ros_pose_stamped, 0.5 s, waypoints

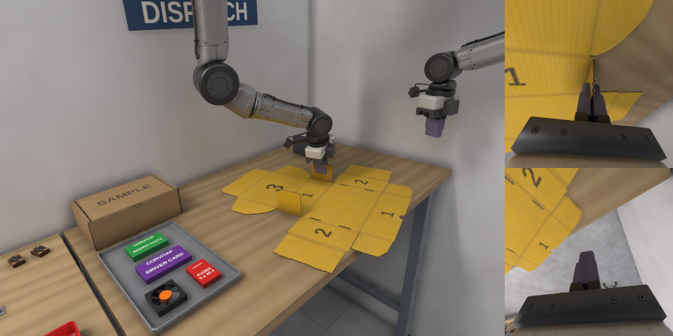R 170 -308 1039, 0 0 -100, 49 -87 0, 0. L 237 -10 903, 23 -12 -97, 86 -44 26, 2. Base. Camera -725 72 1321, 91 14 -39, 12 -99 -6
right_pose: {position: {x: 0.1696, y: -0.3079, z: 1.0393}, orientation: {x: -0.968, y: -0.253, z: 0.000, w: 0.001}}
right_gripper: {position: 0.0000}
left_pose: {position: {x: 0.2372, y: -0.0104, z: 0.9028}, orientation: {x: 0.845, y: 0.519, z: 0.067, w: 0.112}}
left_gripper: {position: 0.0020}
base: {forward: 0.0000, left: 0.0000, turn_left: 0.000}

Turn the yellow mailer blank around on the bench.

right_pose: {position: {x: 0.1893, y: -0.3353, z: 1.0426}, orientation: {x: -0.951, y: -0.308, z: 0.000, w: 0.000}}
right_gripper: {position: 0.0005}
left_pose: {position: {x: 0.2351, y: -0.0263, z: 0.9029}, orientation: {x: 0.936, y: 0.327, z: 0.042, w: 0.123}}
left_gripper: {position: 0.0000}
base: {forward: -0.0002, left: 0.0000, turn_left: 0.000}
